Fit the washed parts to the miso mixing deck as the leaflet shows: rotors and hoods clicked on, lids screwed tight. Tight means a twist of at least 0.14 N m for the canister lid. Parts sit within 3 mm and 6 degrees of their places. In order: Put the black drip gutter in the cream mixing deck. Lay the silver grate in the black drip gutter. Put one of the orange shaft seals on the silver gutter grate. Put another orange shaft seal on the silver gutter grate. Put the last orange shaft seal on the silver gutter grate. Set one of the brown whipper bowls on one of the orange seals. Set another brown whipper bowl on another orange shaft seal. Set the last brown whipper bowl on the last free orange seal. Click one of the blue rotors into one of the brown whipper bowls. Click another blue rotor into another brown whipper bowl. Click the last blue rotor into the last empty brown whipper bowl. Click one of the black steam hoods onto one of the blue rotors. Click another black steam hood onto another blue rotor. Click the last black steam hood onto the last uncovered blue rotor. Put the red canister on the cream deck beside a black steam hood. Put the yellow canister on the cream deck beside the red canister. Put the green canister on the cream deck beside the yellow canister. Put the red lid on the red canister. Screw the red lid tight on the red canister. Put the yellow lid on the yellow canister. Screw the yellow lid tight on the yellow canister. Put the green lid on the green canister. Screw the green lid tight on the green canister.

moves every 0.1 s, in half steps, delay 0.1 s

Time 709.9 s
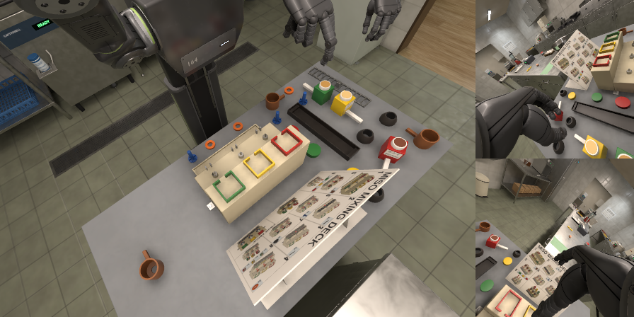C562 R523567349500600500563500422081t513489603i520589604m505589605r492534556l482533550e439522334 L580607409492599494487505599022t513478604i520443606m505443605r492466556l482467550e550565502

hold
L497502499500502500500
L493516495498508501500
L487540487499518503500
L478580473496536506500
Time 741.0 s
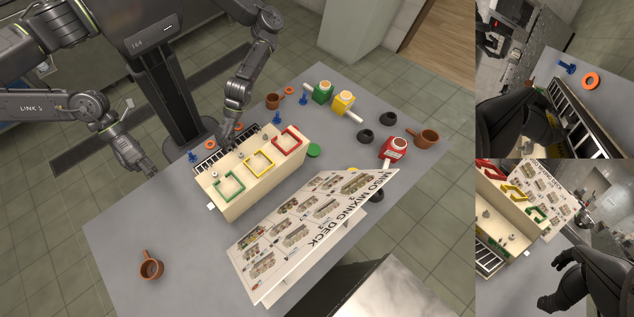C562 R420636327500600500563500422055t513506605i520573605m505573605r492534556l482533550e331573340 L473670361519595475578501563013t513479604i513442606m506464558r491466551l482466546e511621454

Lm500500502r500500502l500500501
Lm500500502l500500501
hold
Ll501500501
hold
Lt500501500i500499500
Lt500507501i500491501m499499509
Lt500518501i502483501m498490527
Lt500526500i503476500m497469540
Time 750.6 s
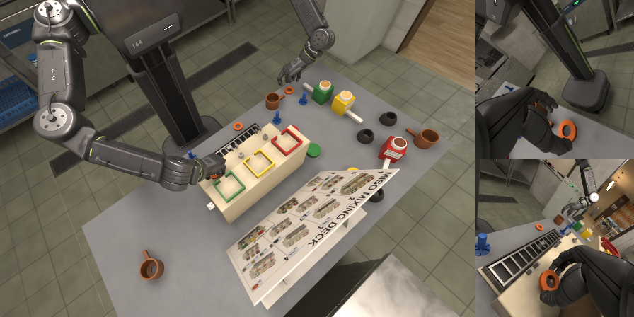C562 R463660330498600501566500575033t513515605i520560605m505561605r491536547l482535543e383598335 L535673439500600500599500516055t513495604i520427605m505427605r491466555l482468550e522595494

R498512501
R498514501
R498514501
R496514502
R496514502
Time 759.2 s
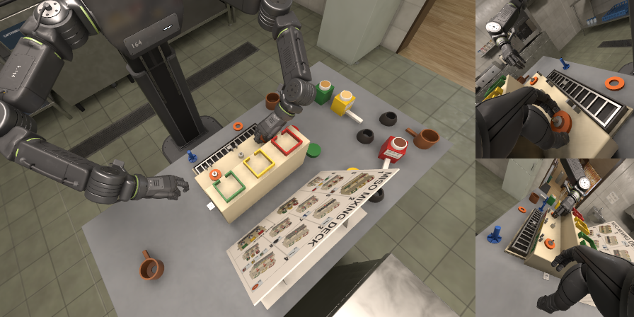C562 R435653311500600500594500533055t513506605i520573605m505573605r492534555l482533550e349591334 L506664364495600504587502548033t513485605i520440606m505440605r492464547l482465543e516601441

hold
hold
hold
Lt501489498i499506499m500504499
L499496503t500495499i500503499m500502499
Lt500501500i500499500m500499500
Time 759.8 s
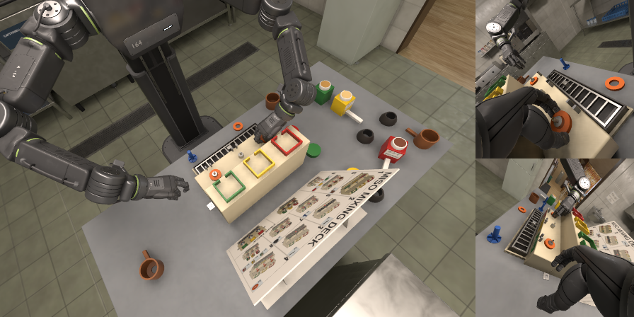C562 R435653311500600500594500533055t513506605i520573605m505573605r492534555l482533550e349592334 L506664364495600503587503548033t513485605i520439606m505440605r492464547l482465543e516601441

Lt500501500
Lt500502500i500498500m500498500
Lt500502500i500498500m500498500
Lt500504500i500495500m500495500
Lt500504500i500493500m500493500r500502502l501502502
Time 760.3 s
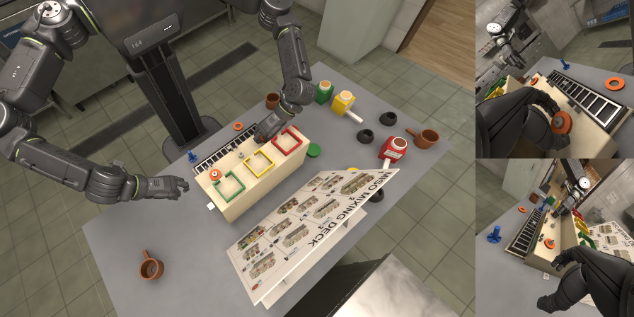C562 R435653311500600500594500533055t513506605i520573605m505573605r492534555l482533550e349591334 L506664364495600503587503548038t513488605i520437606m505438605r492464547l482465543e516601441

Lt500502500r500502505l500502504
Lr500501504
R504498512500498500500 L499490503t500503500i500496500m500496500r500500503
R513498527500496500500 L499472503t500508500i500491500m500491500r500500502l501500501
R530500556500490500500 L499454507500502500500t500514500i500487500m500486500l501500501
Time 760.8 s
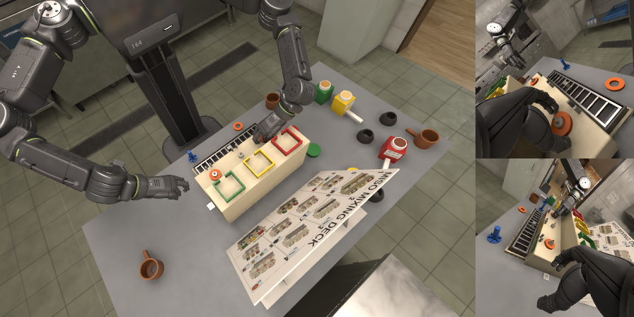C562 R435653312500600500594500534055t513506605i520573605m505573605r492534555l482533550e349592334 L506663364495600504587503548050t513492605i520429606m505430605r492466551l482467547e516600441

R551500593500484500500 L500442513500504500500t500512500i500489500m500488500r500500502l501500501
R567502625500478500500 L507448537499512498500l500500501
R579506644500474500500e560506490 L514468573499522498500r500500502l500500501
R584512655500472500500e578508490 L520490613499534498500l500500502
R585518657500472500500e589512494 L526506646496544497500r500500502e535478597
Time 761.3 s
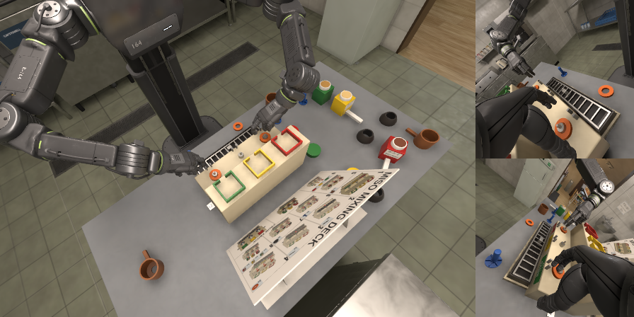C562 R445654330500600500590500544055t513506605i520573605m505573605r492534555l482533550e355593333 L506655369496600503590502543076t512505605i520416606m506416605r492466554l482467548e520596446

R583526658500472500500e600522499 L528520665496550497500e531468603
R582532656502472499500e608528506 L529532671496552497500l500500501e526462601
R581540654501472497500e617534515 L527546670497552499500e515472593
R580548652501472497500e623540526 L527556661500550500500e508480583
R578554647501474497500e623544537 L522556639500542500500e503486564
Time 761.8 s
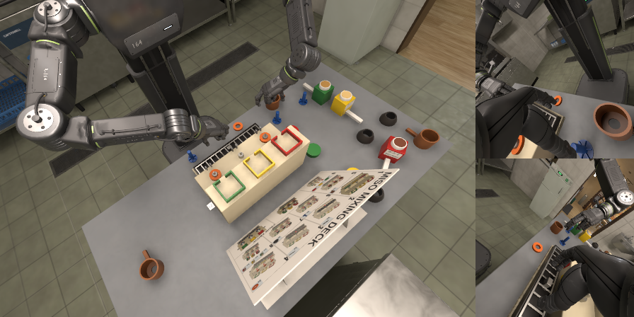C562 R465660365499600500578501563055t513506605i520573605m505573605r492534555l482533550e375596333 L513660403500600500600500508077t512505605i520416606m506416605r492466556l482467550e526590468

R574560640502474499500 L516548604500532500500
R562556621500478500500 L509532567500522500500
R547546590499484498500
R529530557499490498500
hold
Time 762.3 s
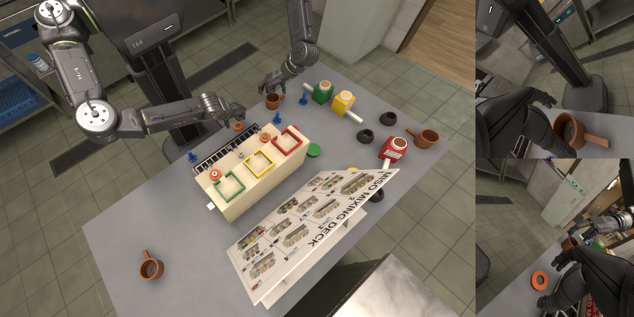C562 R478672390499600500567501574055t513506605i520573605m505573605r492534555l482533550e398605342 L516668420500600500599500489077t512505605i520416606m506416605r492466556l482467550e526589478

R504504512 L496498502
hold
hold
hold
R497500499
hold
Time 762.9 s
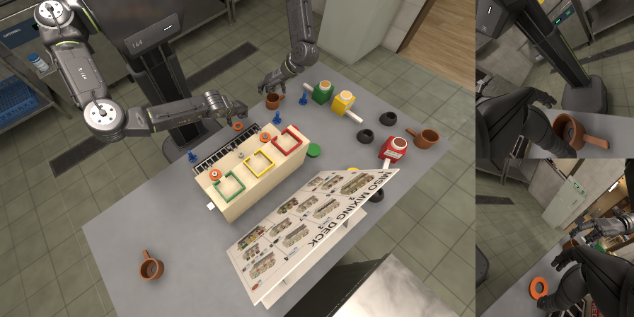C562 R480673392500600500566500575055t513506605i520573605m505573605r492534555l482533550e401607344 L516668421500600500599500489077t512505605i520416606m506416605r492466556l482467550e526589478

L496498500
L495498498
hold
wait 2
R497510499t500502500i500497500m500497500
R497524499t500505500i500495500m500495500
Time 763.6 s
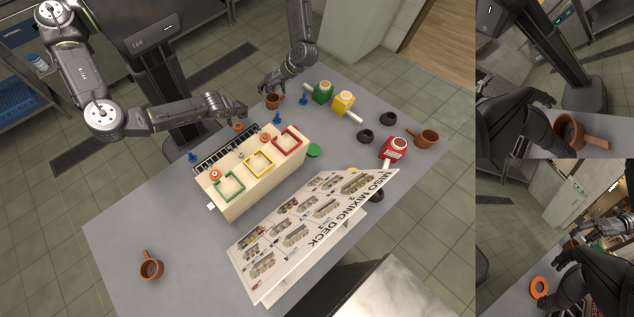C562 R480673392500600500566500575055t513506605i520573605m505573605r492534555l482533550e401607344 L516668420500600500599500489077t512505605i520416606m506416605r492466556l482467550e526589478

R497540499i500495500m500495500
R497550499501500497500t500504500i500495500m500495500
R497546499t500504500i500495500m500495500
R497536499t500504500i500495500m500495500
R497520499t500504500i500495500m500494500
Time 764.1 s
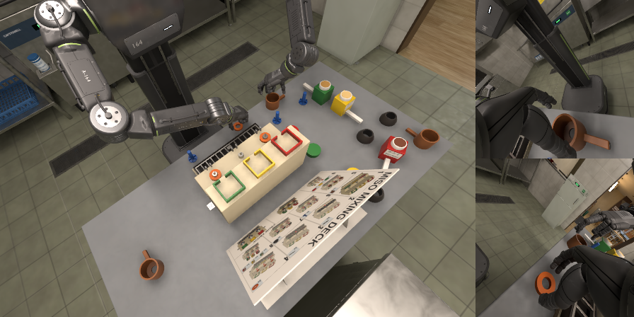C562 R480681392500600500566500575043t513511605i520566605m505566606r492534555l482533550e401612346 L516668420500600500599500489077t512505605i520416606m506416605r492466556l482467550e526589478

Rt500504500i500495500m500495500
Rt500504500i500495500m500494500
Rt499500500i500495500m500499500
Rt500505499i500499500m500498499
Rt500510498i499498499m500496498r500500498l500500498
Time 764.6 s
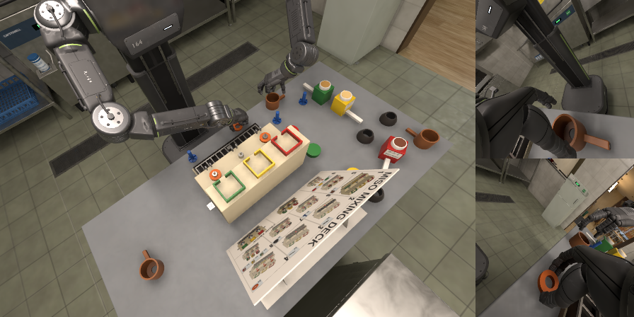C562 R480683392501600500566499575035t513513605i520560606m505560606r492534555l482533550e401613347 L516668421500600500599500489077t512505605i520416606m506416605r492466556l482467550e526589478

Rt501514498i499496499m500495498l501500498
Ri499495499r500500497
R498492501i499494499m500494499l501501498
R498476501t501513498r500500498e503482492
R498452496500500500500t500511498r500500498l500500498
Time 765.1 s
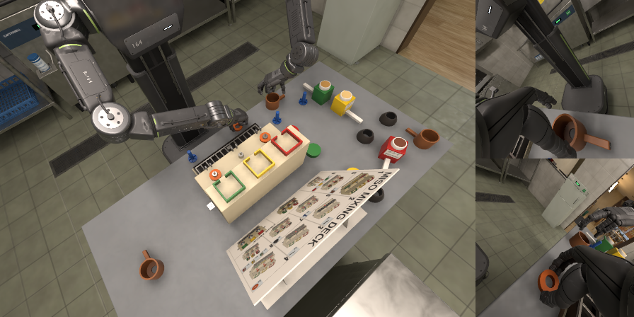C562 R480683391500600500566500575034t513514604i520560605m505560605r492534553l483533548e401613347 L516668420500600500599500489077t512505605i520416606m506416605r492466556l482467550e526589478

R499426485t500509499i500495500m500495499r500500498l500500498
R501410462r500500498
R505402433501500502500i500495499r500500498l500500498
R510404403502500504500t501512498r500500498
R514410379t501513498i499494498m500494498r500501498l500501498
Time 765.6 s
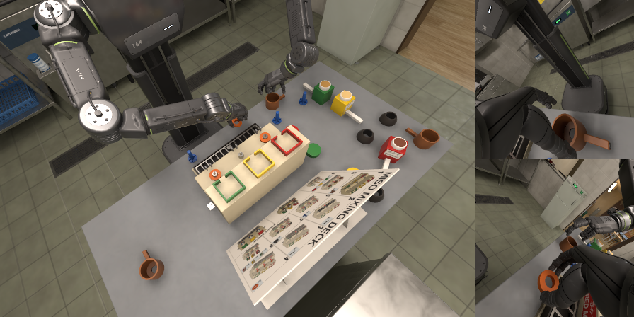C562 R480669386500600500566500575034t513514605i520560606m505560606r492534550l482533545e399605342 L516668420500600500599500489077t512505605i520416606m506416605r492466556l482467550e526589478

R516422362502498504500t501514498e497460486
R516440353502498504500r500501499
R514462359502500504500r500501499l500501499
R512484380502500504500
R506504414
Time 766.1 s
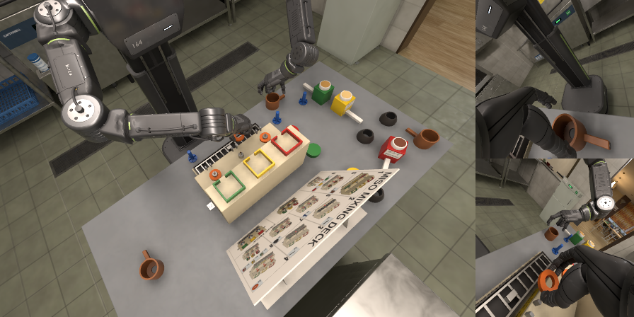C562 R484654359498600501566501575033t513515605i520560605m506560605r492535548l482534543e399598340 L516668420500600500599500489077t512505605i520416606m506416605r492466556l482467550e526589478

R502518450
R500528478
R499530494
R497526499t501509498i499496499m499496498r500501499
hold
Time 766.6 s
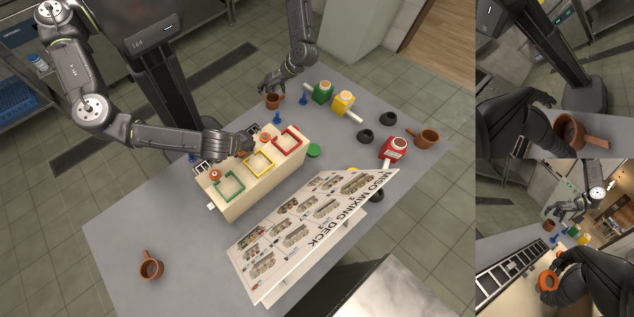C562 R485658347496600502565501576033t513515605i520560605m506560605r492535547l482535543e402600342 L516668420500600500599500489077t512505605i520416606m506416605r492466556l482467550e526589478

Rr500501500
R496502502m500496499
hold
hold
hold
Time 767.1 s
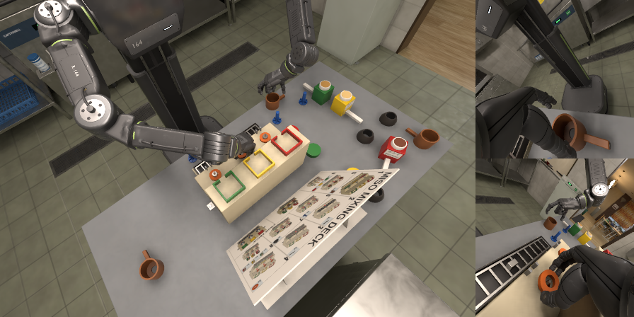C562 R485660347496600502566501576033t513514604i520561605m505560605r492536547l482535542e402601342 L516668420500600500599500489077t512505605i520416606m506416605r492466556l482467550e526589478

hold
R496498500
R495498498
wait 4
R496500502499500498500
R495500503500502496500
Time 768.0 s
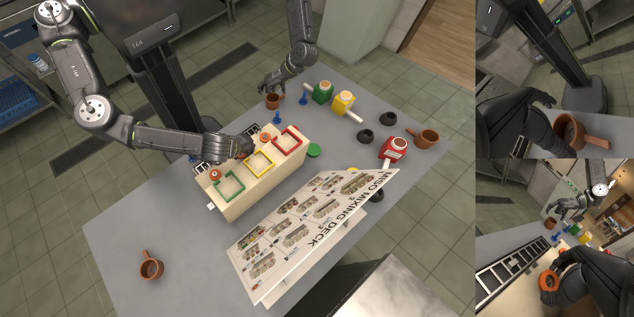C562 R485660347496600502566501576033t513515604i520561605m505560605r492536547l482535542e402601342 L516668420500600500599500489077t512505605i520416606m506416605r492466556l482467550e526589478

R494504501
R496508500
R496512500499500498500
R498514501
R498514501
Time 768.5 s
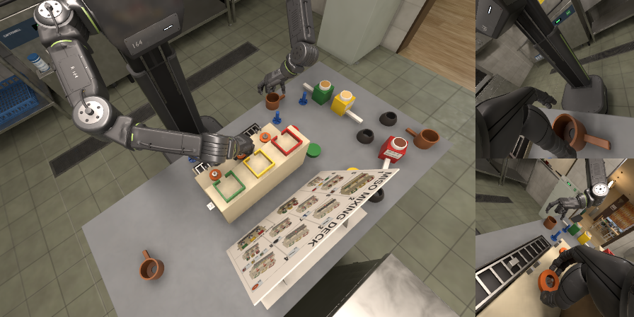C562 R485661347498600502566500575033t513515604i520561605m505560605r492536547l482535542e401602342 L516668420500600500599500489077t512505605i520416606m506416605r492466556l482467550e526589478

R498512501
R496512502
R496512502
hold
hold
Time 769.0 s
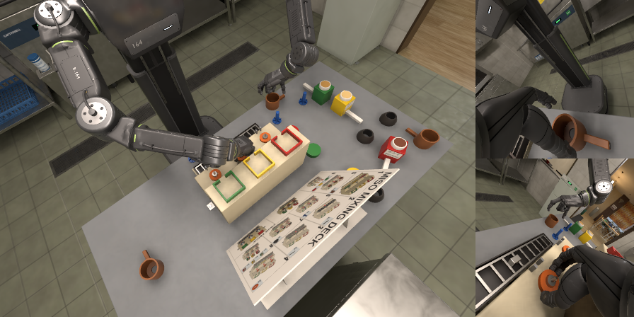C562 R485664347498600501566500575033t513515604i520561605m505560605r492536547l482535542e401604343 L516668420500600500599500489077t512505605i520416606m506416605r492466556l482467550e526589478

R496504500t501511499i500494499m500495499
Rt501512498
R497498499t501513498i499493499m500494499
hold
hold
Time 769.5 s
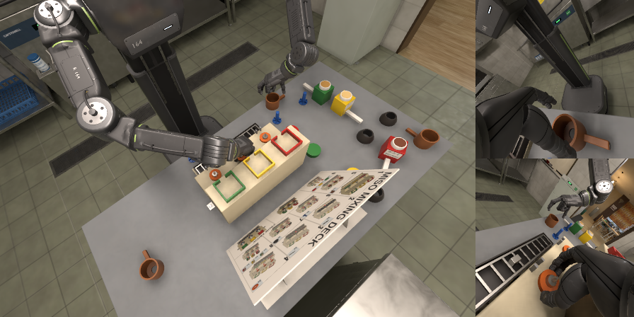C562 R485664347499600501566500575033t513515604i520560605m505560605r492536547l482535542e402604343 L516668421500600500599500489077t512505605i520416606m506416605r492466556l482467550e526589478

hold
R496500502
hold
Rt501510499i500495499m500496499
Rt500504500i500498500m500498500
R496498500t500499500i500501500m500501500
Rt500499500i500502500m500502500
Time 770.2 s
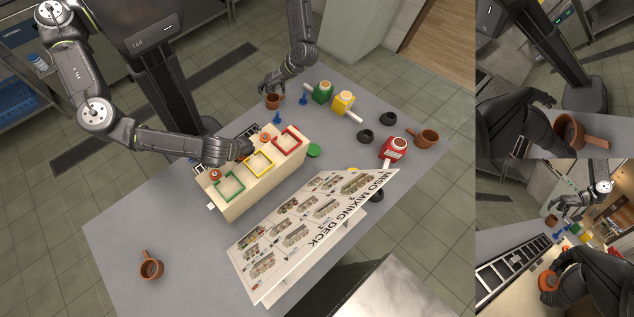C562 R485664347499600501566500575034t513514604i520560605m505559605r492536547l482535542e401604343 L516668420500600500599500489077t512505605i520416606m506416605r492466556l482467550e526589478

Rt500499500i500502500m500503500
Rt500498500i500502500m500503500
Rt500495500i500506500m500507500r500500501l500500501
Rt500496500i500506500m500509500r500498503l500499503
R498498501t500498500i500505500m501509500r500499503l501497503
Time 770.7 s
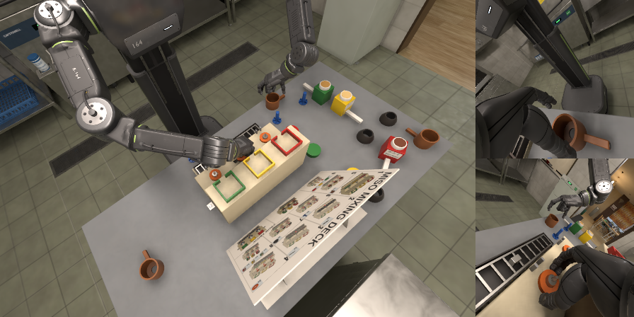C562 R485664347498600501566500575043t513510605i520565605m505565605r492536548l482535543e401604343 L516668420500600500599500489077t512505605i520416606m506416605r492466556l482467550e526589478

Rm501506500r500498505l500499503
R498490501m501501500r500500503 L498504496t500495500i500504500m500505500
R496476502m500498500r500500503l500500502 L498514492
R496462502r500500502 L498526487500502500500
R496452502 L498540487t500496500i500503500m500505500
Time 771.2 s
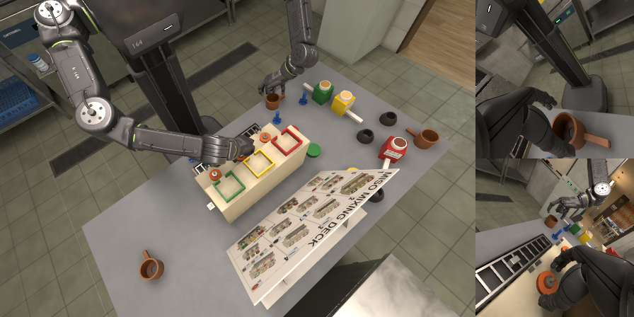C562 R485662347499600501566500575048t512509605i520569605m506571605r492535553l482533547e401603343 L516669420500600500599500489068t513501605i520420606m505420605r492466556l482467550e526589477

R497452499r500500502l500500501 L497544490t500496500i500503500m500505500
R498460501r500500501l500500501 L497538495t500496500i500503500m500505500
R498472501l500500501 L499526498t500496500i500503500m500505500
R496484502r500499501l501500502 Lt500496500i500503500m500505500
L498504501t500496500i500503500m500505500
